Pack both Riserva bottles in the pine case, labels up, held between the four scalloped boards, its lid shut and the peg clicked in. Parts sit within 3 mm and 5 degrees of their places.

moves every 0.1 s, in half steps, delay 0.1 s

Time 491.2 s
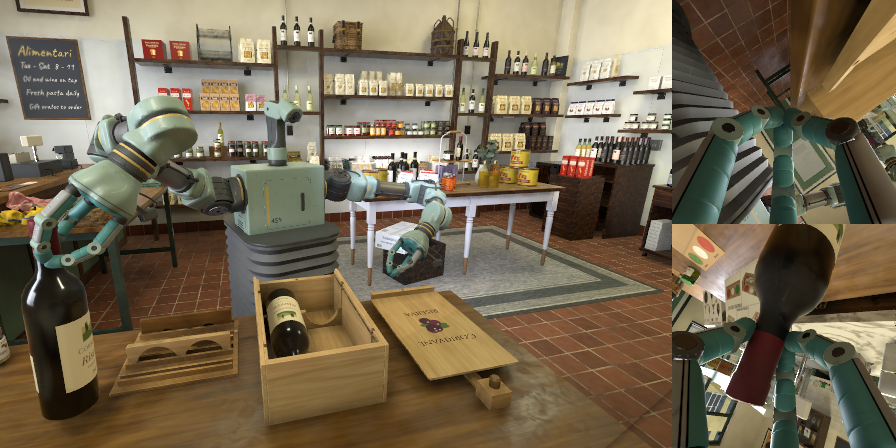C515 R404544365446571454565500424015t500465646i506503646m497503644e387511441 L543604493437557448553482417000t500507646i507496647m494495647e589565595

R543470540501478502500 L469476471508500512500
R560460554500466500500 L458466457513500518500
R576450569500458500500 L442458439518500521500
R585444577501452502500 L433452429523500523500
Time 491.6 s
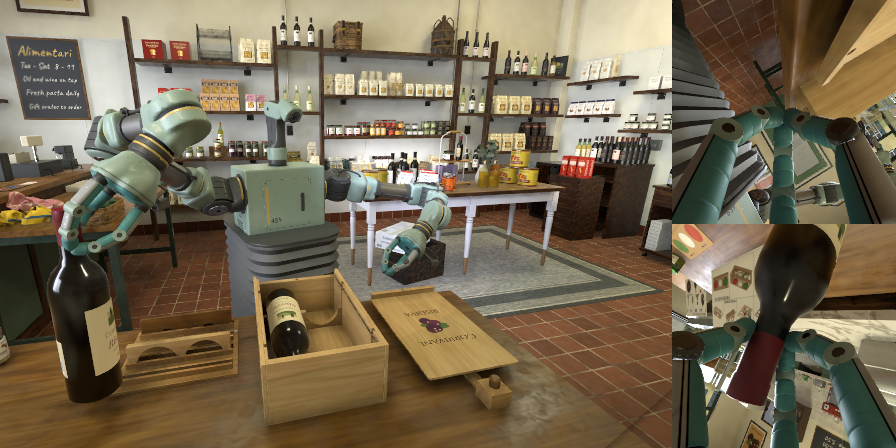C515 R415538373457571444579500439015t500465646i506503646m497503644e383508444 L535599485431554453554495416000t500507646i507496647m494495647e590567585

R589442581501448502500 L427448423527500522500
R591442583501448502500 L426448421528500520500
R591442583501448502500 L423446421529502518500
R592442584501448502500 L423446421530502513500
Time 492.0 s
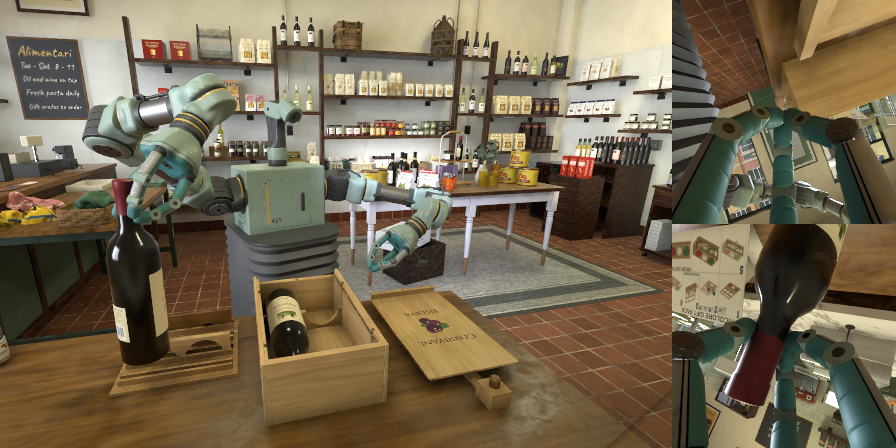C515 R430531384473571434593500463015t500465646i506503646m497503644e381503448 L523591472425553461553514416000t500507646i507496647m494495647e590568562

R592442584500448500500 L423446421530502511500
R591444586500448500500 L426446421532502509500
R589446584500450500500 L430450429529502506500
R589448584501452502500 L439456439527502503500
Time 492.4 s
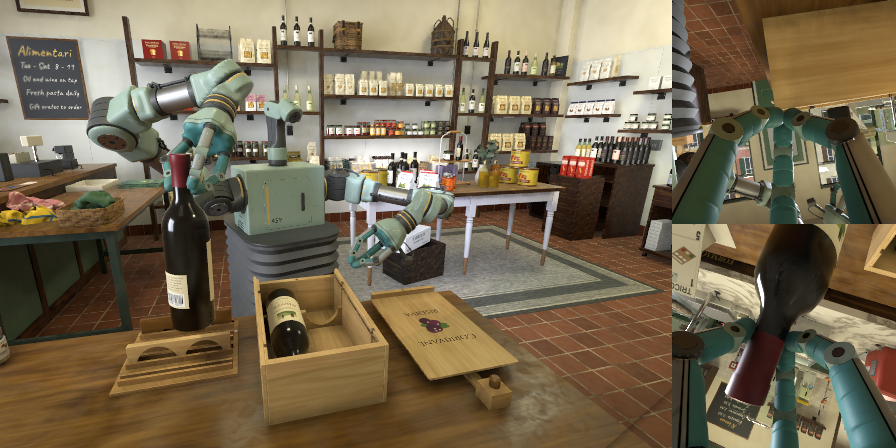C515 R447522398495571429600500493015t500465646i506503646m497503644e382499450 L510583459421555473550533420000t500507646i507496647m494495647e584563539

R589454587501456502500 L453466456520500501500
R587460591501458502500 L469476471513500499500
R586470595500462500500 L485486486
R583482598498464501500
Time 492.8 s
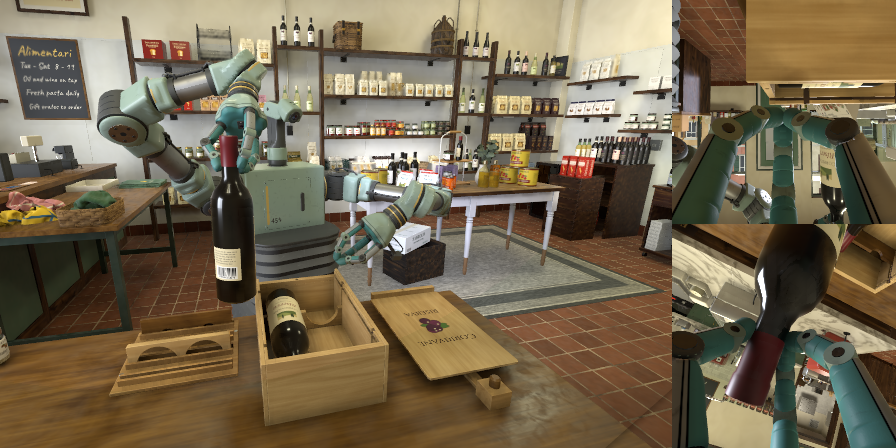C515 R463517412513571431598500519015t500465646i506503646m497503644e388496451 L503578452421557479550541423000t500507646i507496647m494495647e579558528

R580496600498466501500 L500496503
R579506603498468501500e548492498 L501496504500500500500
R578512605500468500500e553494497 Le499494498
R577514603500466500500e554496495
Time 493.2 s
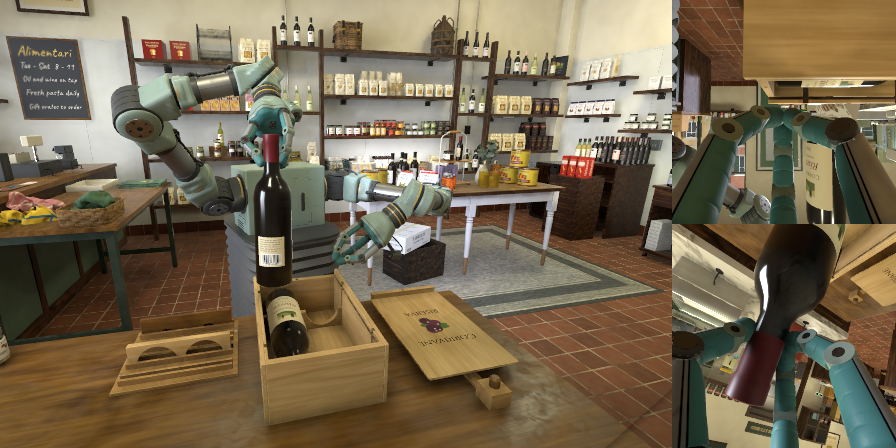C515 R479519431528571435592500540015t500465646i506503646m497503644e396494451 L503578452421558479550541423000t500507646i507496647m494495647e579558527

R570514596501468502500e556500494
R562514586501470502500e553502494
R547508566498478501500e541502496
R529502546498484501500e529502496
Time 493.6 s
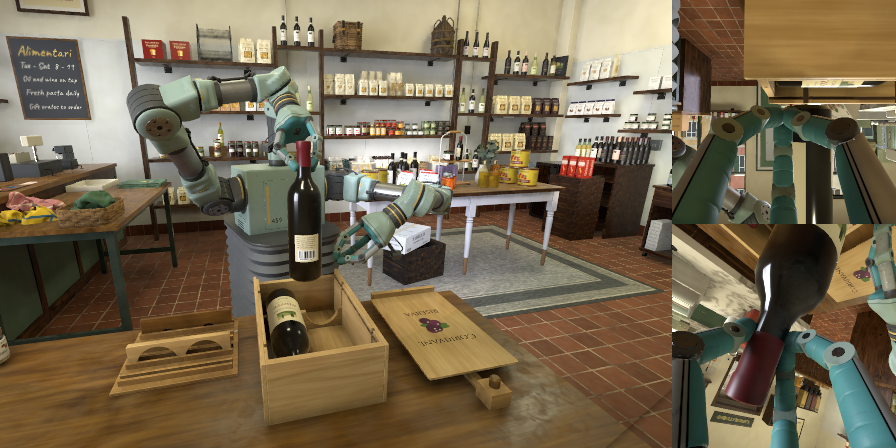C515 R490522444538571441584500554015t500465646i506503646m497503644e405494450 L504578452421557479550541423000t500507646i507496647m494495647e579557528

R514496525e514502498
Re506502498
hold
hold
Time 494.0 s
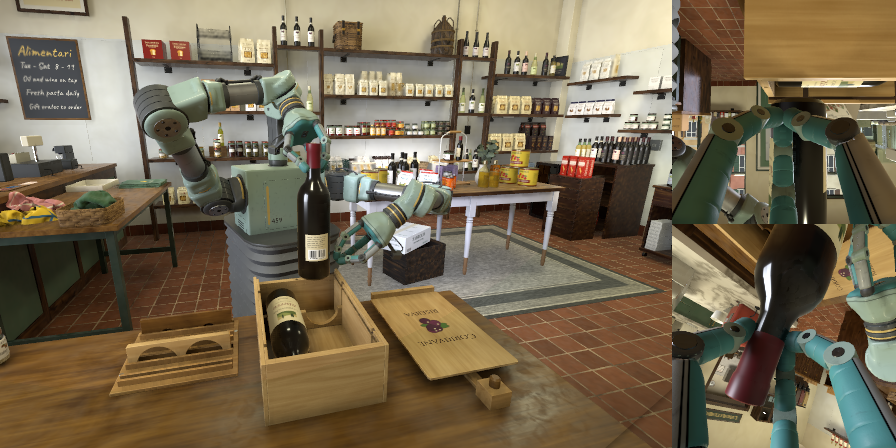C515 R492523447540571442582500557015t500465646i506503646m497503644e407494450 L504578452421558479550541423000t500507646i507496647m494495647e579557528

R497492505497500500500
hold
hold
hold
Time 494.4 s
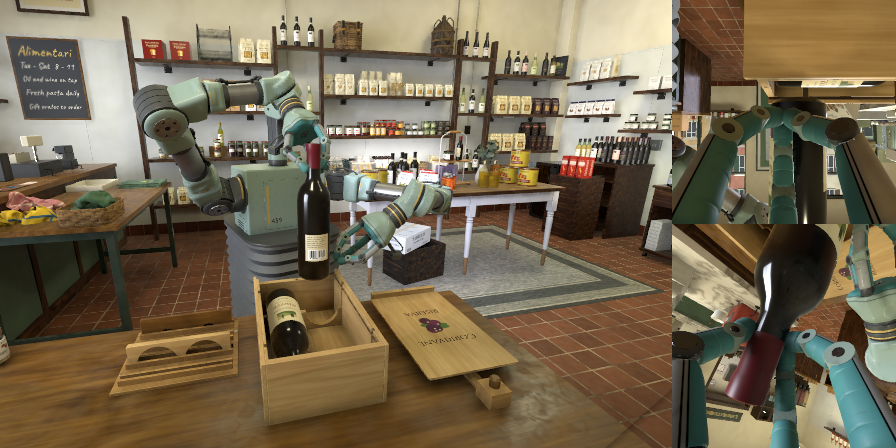C515 R492523447540571442582500557015t500465646i506503646m497503644e407494450 L504578452421557479550541423000t500507646i507496647m494495647e579557528

hold
R497492503 L497498503
R496492501 L496498501
hold
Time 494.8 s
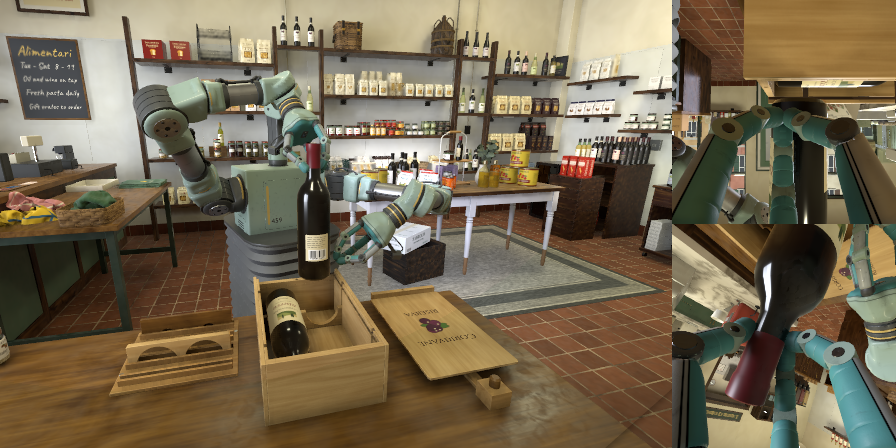C515 R492523447540571442582500557015t500465646i506503646m497503644e407495450 L504578452421557479550541423000t500507646i507496647m494495647e579557527

hold
hold
hold
R500490506498504501500 L500500503
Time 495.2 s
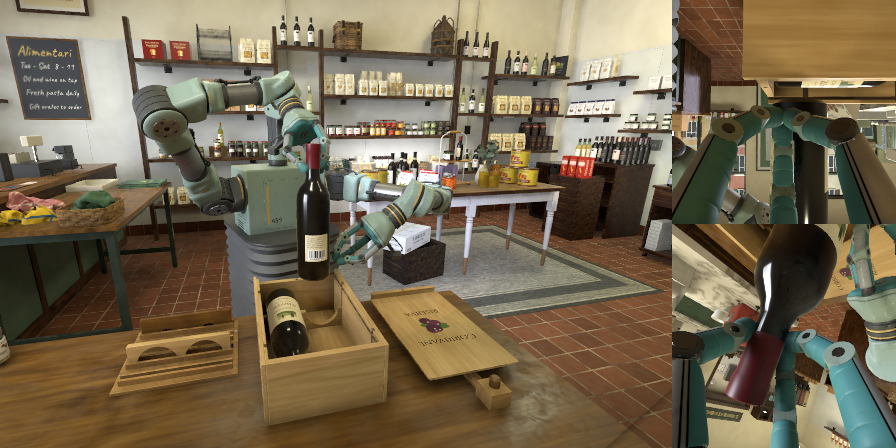C515 R492523446540571442582500557015t500465646i506503646m497503644e407495450 L503578452421558479550541423000t500507646i507496647m494495647e579557527

R502488506497508500500 L500506503
R507490505497516500500 L500516503
R511498506499522498500 L498524504
R509520508499520498500 L498528504
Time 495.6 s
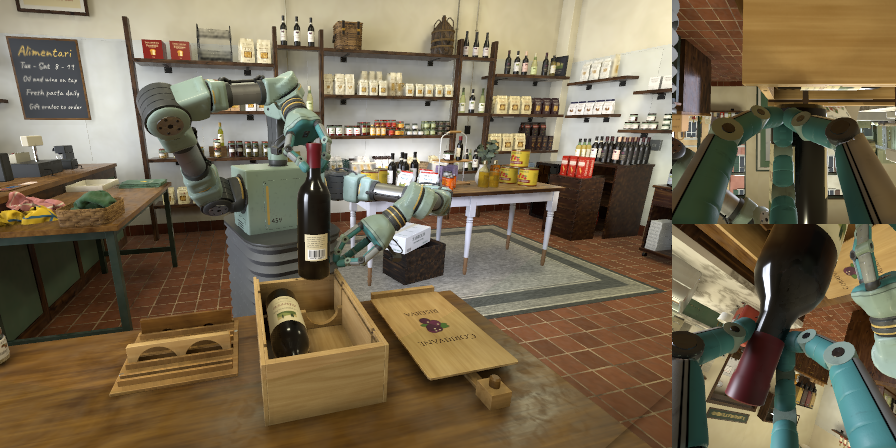C515 R493523446536570439587499550015t500465646i506503646m497503644e410493452 L503581452421558479550541423000t500507646i507496647m494495647e579558528

R508542509500514500500 L497530503
R504562507498508501500 L497526503
R500574506 L497520503
R497576508 L497512503
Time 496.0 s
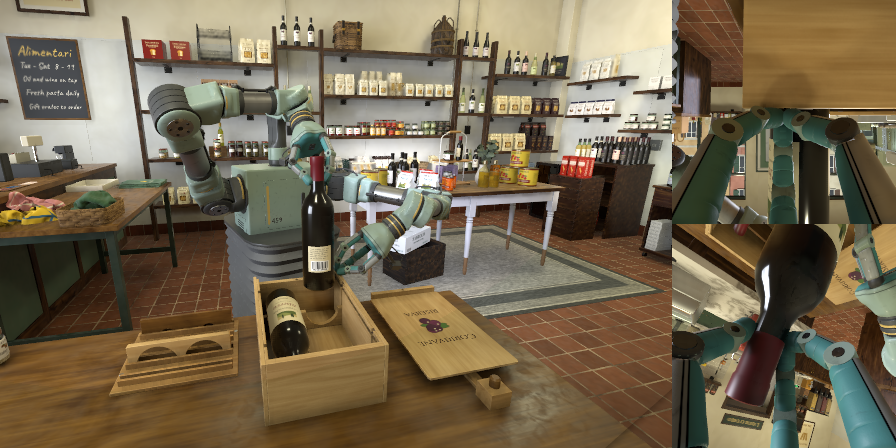C515 R494533447532570436590499544015t500465646i506503646m497503644e415495450 L504585452421557479550541423000t500506646i506495646m494495647e579561528

R495574507 L497512503t500487492i484511488m519510487
R497560503500500500500e512532477 L497512503t500477484i472518476m531518473
R499546496e507528481 Lt500472479i467521467m536521464
R503526479502500499500e497528481 Lt500473480i468521468
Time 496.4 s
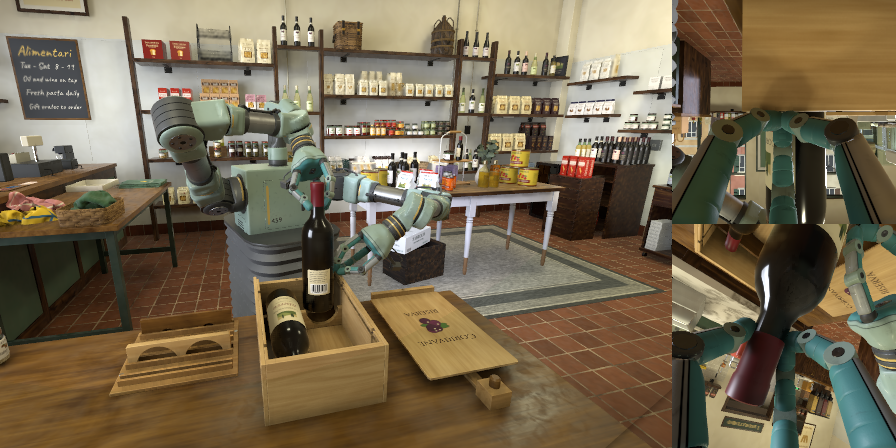C515 R494546446532570437590498544015t500465646i506503646m497503644e417501445 L504586452421557479550541423000t500503644i504494645m495495647e579562528

R507512462504500499500e490530479
R511502443506502498500e483532478 Lt500474481m536522465
R513498430507502496500e482534476
R515500423507502496500e485536476 Lm536522464
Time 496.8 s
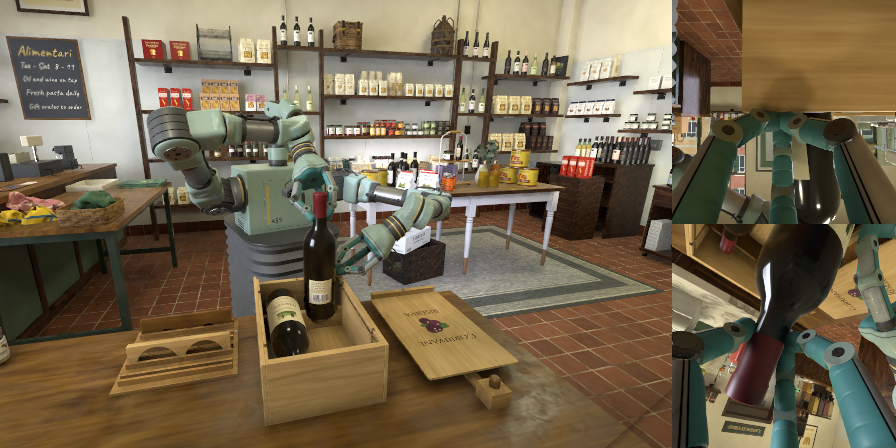C515 R497548436533572440590495543015t500465646i506503646m497503644e415507442 L504586452421557479550541423000t500503644i504494645m495495647e579562528

R517504422506502498500e489538478 Lt500473481m536523464
R518510420505502496500e494540478
R518514423505504496500e499542480
R518518423505504496500e501542480
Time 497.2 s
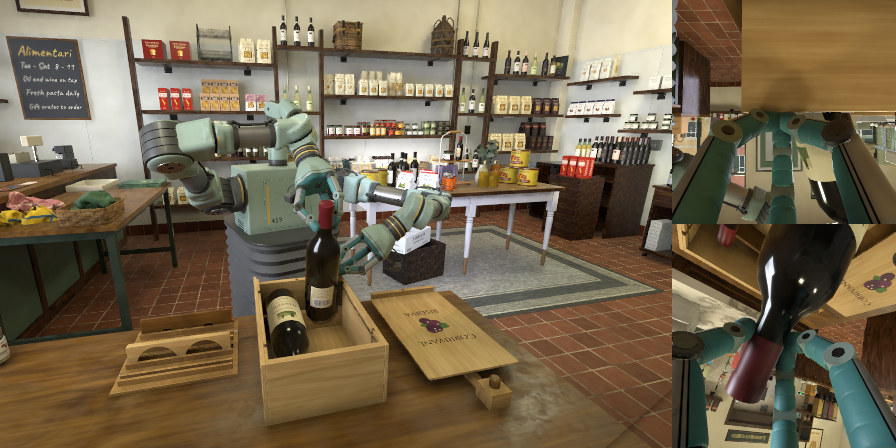C515 R500551422534574442591491541015t500465646i506503646m497503644e413513438 L504586452421557479550540423000t500502645i504494645m495494647e579562528

R517524425505504496500e505542482
R518528426505504496500m530481470e508544482
R518532429505504496500e510544484
R516536433505504496500e514544485
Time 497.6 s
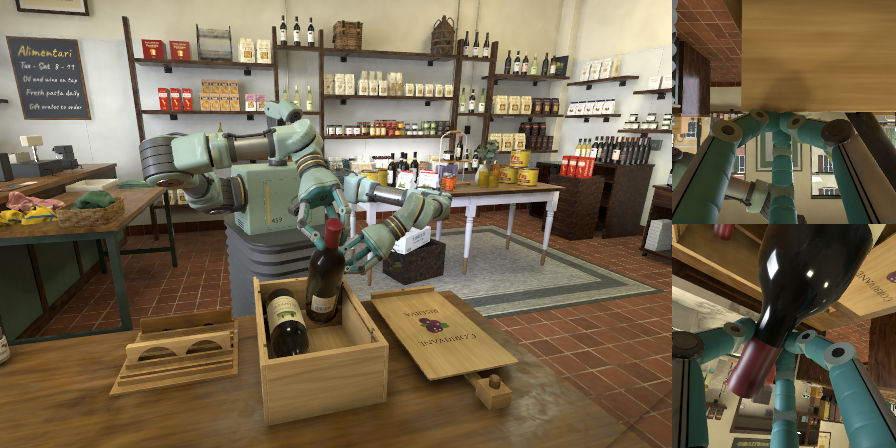C515 R503555411534576444591487539015t500465646i506503646m497503645e414521435 L504586452421557479550540423000t500502645i504494645m495494647e579562528

R516540439503504497500e515544487
R514540446504504499500e516542488
R512542453506504498500e518538490
R510544460510504499500e519538491
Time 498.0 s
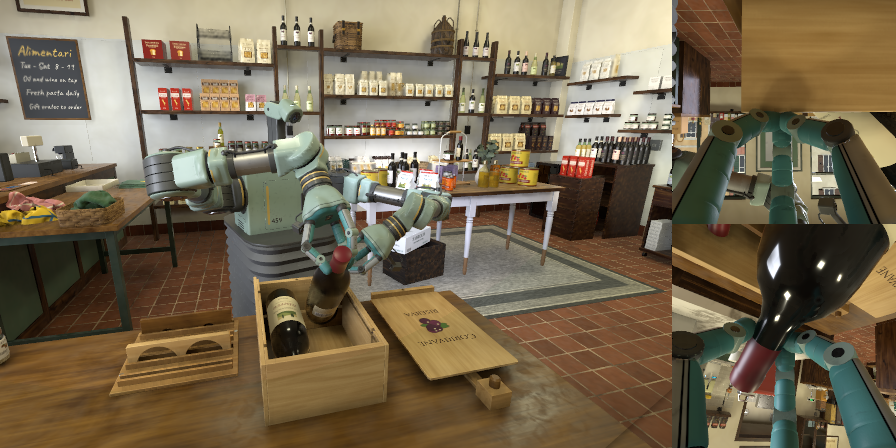C515 R506564399534578447592484535015t500465646i506503646m496503645e416527433 L504586452421557479550540423000t500502645i504494645m495494647e579562528

R508546467515502502500e523536493
R507550475521502506500e527538495
R504552483525500507500e529534496
R502554493527500506500e531532496
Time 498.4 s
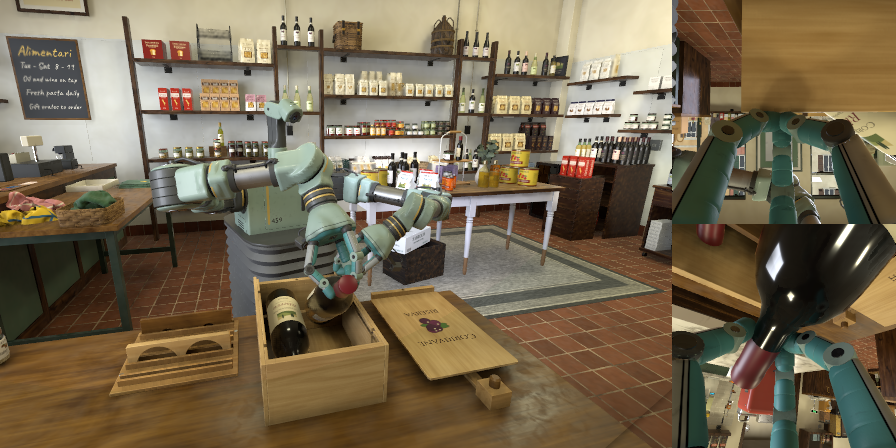C515 R507572394531584455593483533015t500465646i505503646m496503645e420533432 L504586452421557479550541423000t500502645i504493645m495494647e579561528

R500544494524500506500e524524500
R500532497518500505500e523518502
R500522500512500505500e518514503
R500512506507500502500e514508501
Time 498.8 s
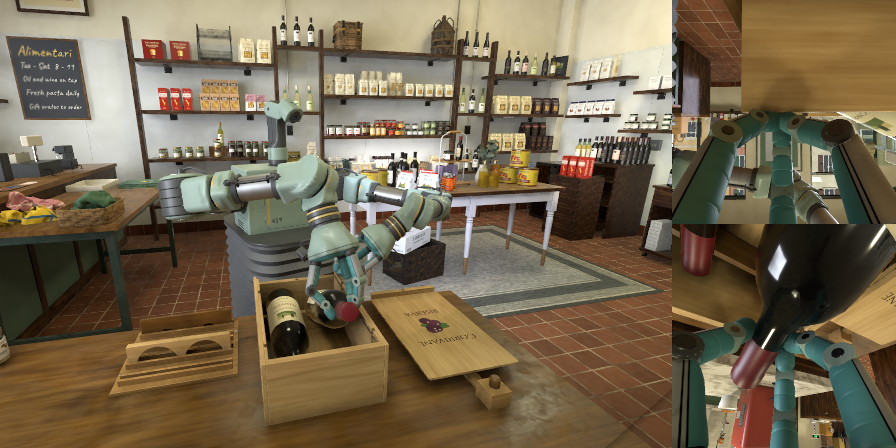C515 R508580393528590467593482531015t500465646i505503646m496503645e423537432 L504586452421557479550541423000t500502645i504493645m495494647e579561528

Re508506501
hold
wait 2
R497500508503500500500
R497506508504500499500
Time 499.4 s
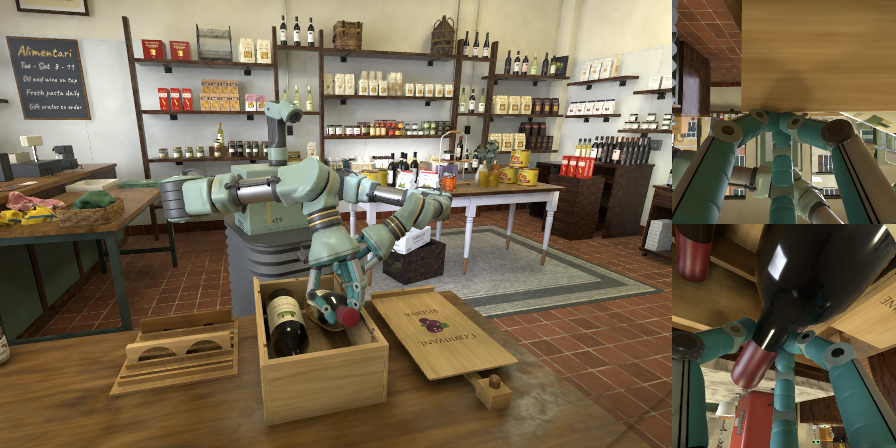C515 R508580393528590468593482531015t500465646i505503646m496503645e423537432 L504586452421557479550540423000t500502645i504493645m495494647e579562528

R495516510510498496500
R495526507514496495500
R495534507520496496500
R497542505524496495500
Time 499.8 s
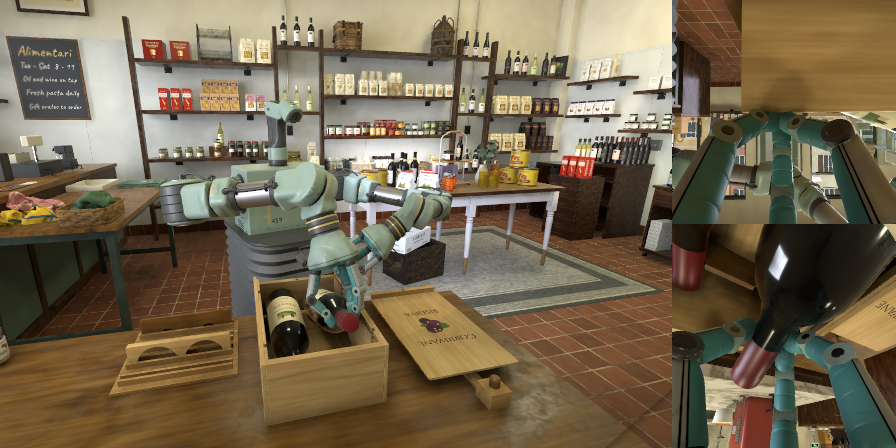C515 R507584394531592474592478531015t500465646i505503646m496503645e423541431 L504586452421557479550540423000t500502645i504493645m495494647e579562528

R497544505526496496500
R498546504527498498500
R500544503525498502500
R498540501524500503500
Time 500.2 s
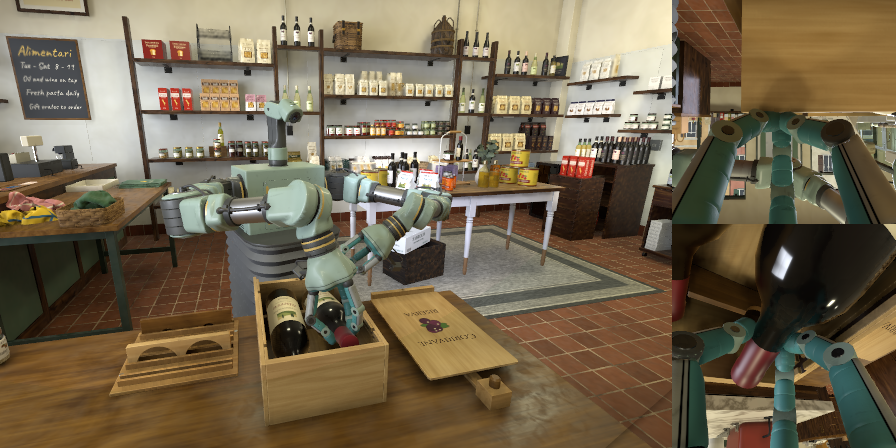C515 R507592394533594489591471529015t500465646i505503646m496503645e425546431 L504586452421557479550541423000t500502645i504493645m495494647e579562528

R498534501521500503500
R498530504520500504500
R498524504515500505500
R500518506511500504500
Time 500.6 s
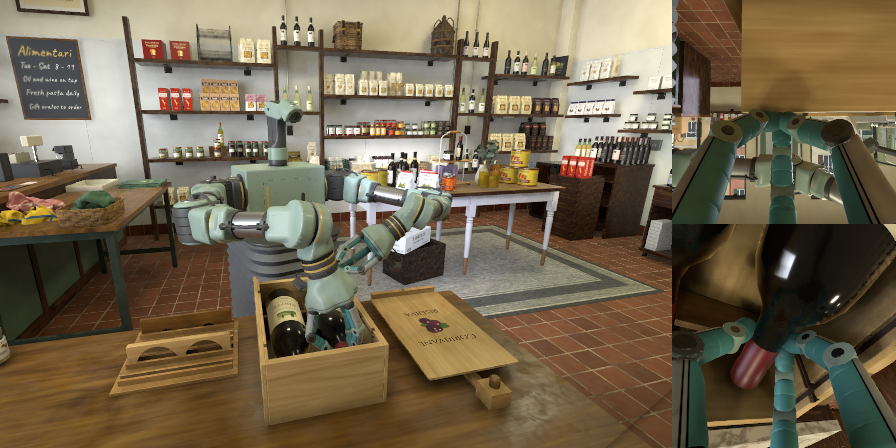C515 R507600393531595503592470525015t500465646i505503646m496503645e431549432 L504586452421557479550541423000t500502645i504493645m495494647e579562528

R500512506508500503500
R498508507
R498502507
hold
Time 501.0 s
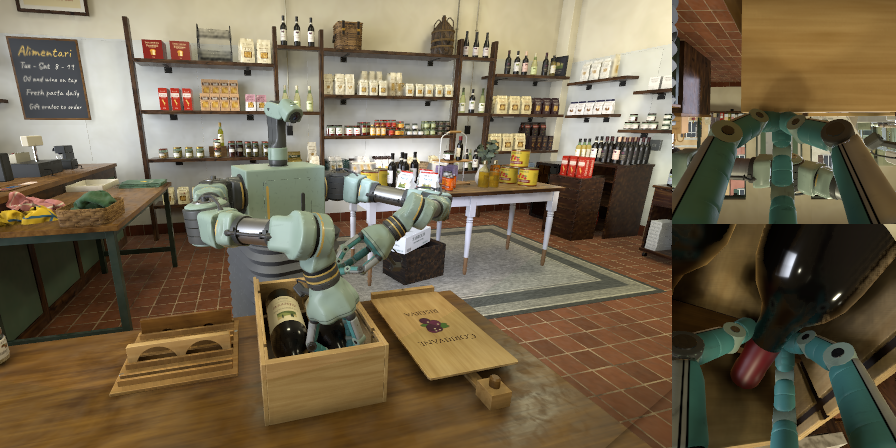C515 R507602393529595507592470524015t500465646i505503646m496503645e434550433 L504586452421557479550541423000t500502645i504493645m495494647e579562528

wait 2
R498496507502500499500
R497496505502500496500
R497496505503500495500
R495496507502500493500
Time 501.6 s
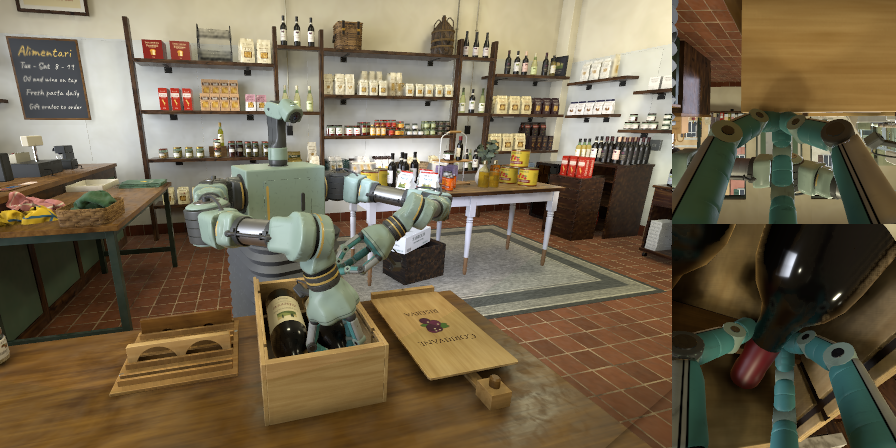C515 R507602393531595507592468524015t500465646i505503646m496503645e433550432 L504586452421557479550541423000t500502645i504493645m495494647e579562528

R497496505502500493500
R497496505
hold
hold
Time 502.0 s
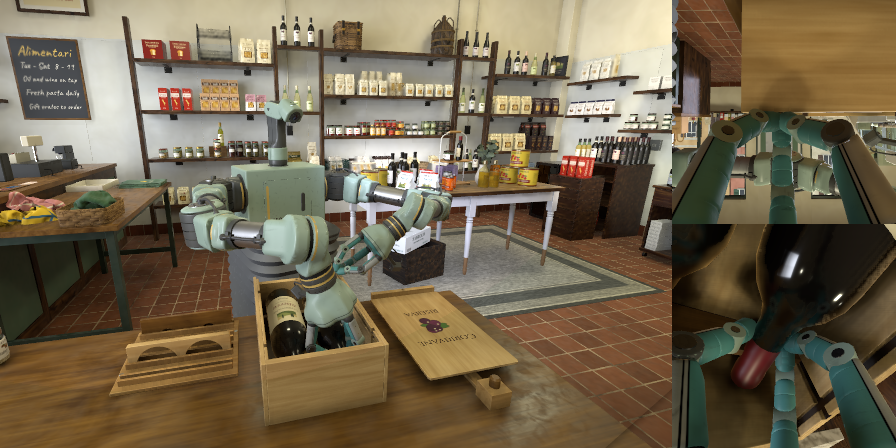C515 R507602393534594509591465524015t500465646i505504646m496504645e432551432 L504586452421557479550541423000t500502645i504493645m495494647e579562528

R498500507500502497500t500517495i481489486m518489487 L497500503
R497496505t500499500i499500500m501500500 L495490504
R497488505t500498500i501500500m499500500 L497472503
R492478507t500498500i502500499m498500499 L498454504i469521469m536523465
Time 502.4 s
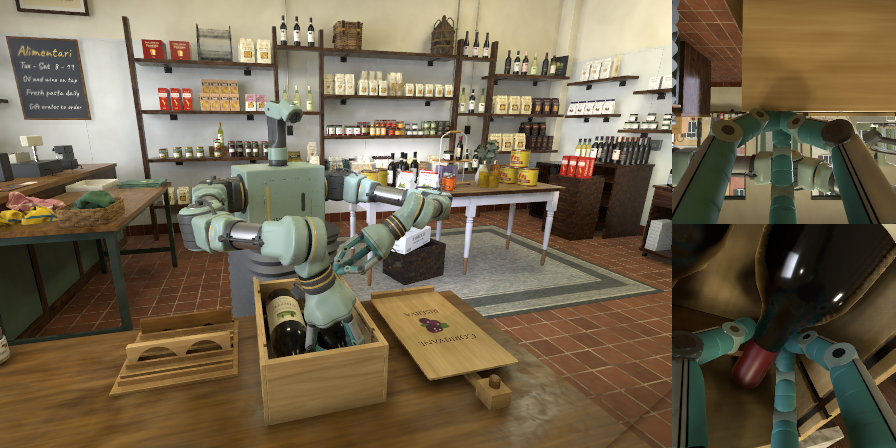C515 R507602393535593509591464523020t500463647i507505647m494505646e431552432 L503585452421557479550541423000t500503645i505494646m495495647e579561528

R490466506t500498500i502500499m498500499 L507444515498498501500t500486489i479515481m524516478
R488458508t500501500i499500499m501499499 L521448530495494504500t500510498i503501496m499501494
R488456508t500495500i509506500m490506501 L542464551492490507500t500524501i521490501m479490499
R487458509500498500500t500504500i510506500m488506501 L561480567491486508500i523488502m477487501
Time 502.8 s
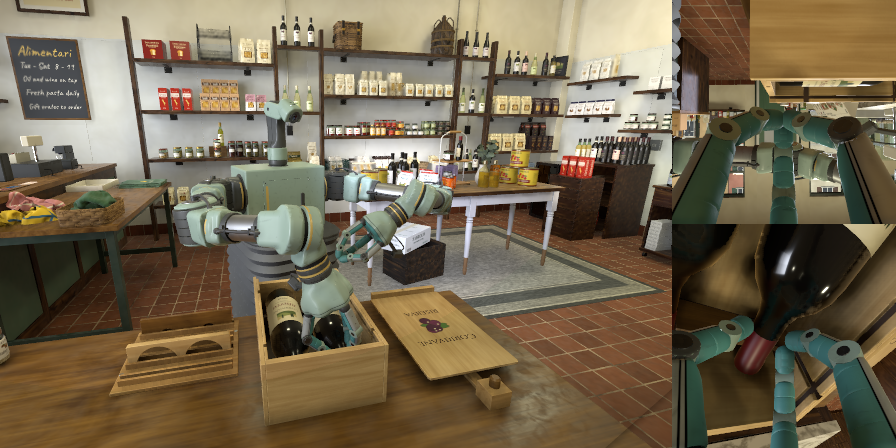C515 R506595394535593508590464523024t500461647i510506646m492506645e429548431 L507576456421556476551540424008t500513644i510494644m490494644e582558533

R472450514497490503500t500512500 L575496583490482506500t500520502
R449438521495482504500t500512500 L580504592490480504500m491495501
R421432529491470508500t500512500 L581506596490480501500
R400434537489462509500t500502499i496497498m504497498 L580508598489480496500
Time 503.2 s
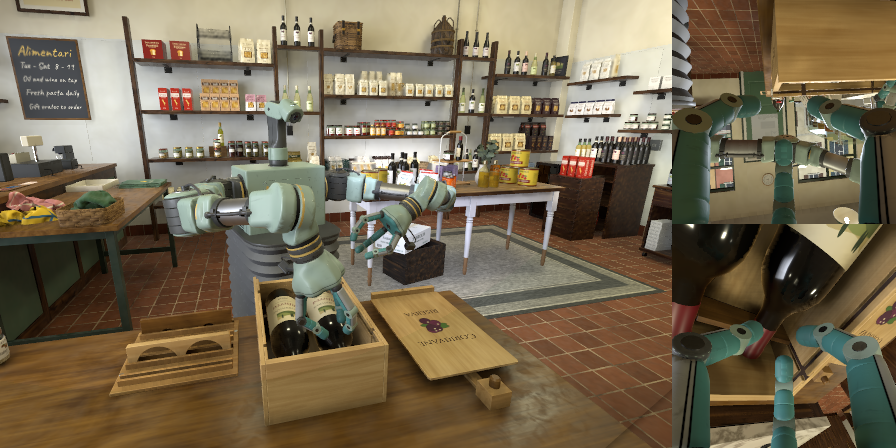C515 R498586397532594509589467532030t500473647i518511646m482511646e421542430 L521576470423551463559537428049t500533646i528484647m472484647e590561557

R385440542486456512500t500510495i485491492m516491492 L580508595491480492500
R381444543488454513500t500502500i499499500m501500500 L579508593492480488500
R387448540491456514500t500509498i494496497m506496497 L573504587495482486500
R397454537492460512500t500497502i509505504m491505504 L566504578495486486500
